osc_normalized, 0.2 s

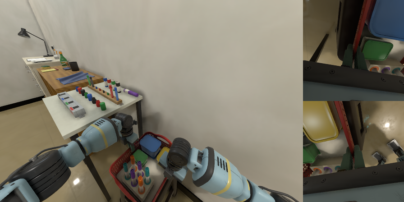R 506 -77 162, 6 12 -99, -61 -78 -13, 7. L 652 118 155, -10 -12 -99, -60 -79 16, 7. Base. Head 0 30. Camera 266 0 709, 87 0 -50, 0 -100 0

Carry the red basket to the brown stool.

[-0.003, 0.002, -0.002, 0.011, 0.002, -0.005, 1.00, 0.000, 0.000, 0.000, 0.000, 0.000, 0.000, 1.00, 0.000, 0.000, 0.000, 0.000, 0.000]
